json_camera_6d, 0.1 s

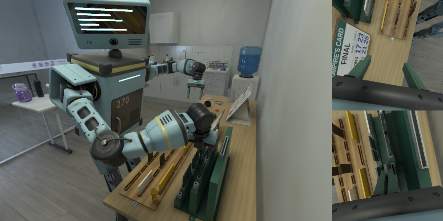R 151 169 694, 18 72 67, 89 17 -42, 5. L 195 -91 1148, -15 99 7, -89 -17 42, 77. Base. Camera 632, -1 -92 -38
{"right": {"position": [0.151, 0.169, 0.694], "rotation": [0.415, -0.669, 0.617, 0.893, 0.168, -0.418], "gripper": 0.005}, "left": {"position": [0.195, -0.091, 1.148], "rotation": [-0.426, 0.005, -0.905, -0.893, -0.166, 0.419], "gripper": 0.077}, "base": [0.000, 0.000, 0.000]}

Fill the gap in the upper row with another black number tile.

{"right": {"position": [0.162, 0.172, 0.686], "rotation": [0.416, -0.667, 0.618, 0.892, 0.164, -0.422], "gripper": 0.000}, "left": {"position": [0.194, -0.091, 1.148], "rotation": [-0.426, 0.004, -0.905, -0.893, -0.166, 0.419], "gripper": 0.077}, "base": [0.000, 0.000, 0.000]}
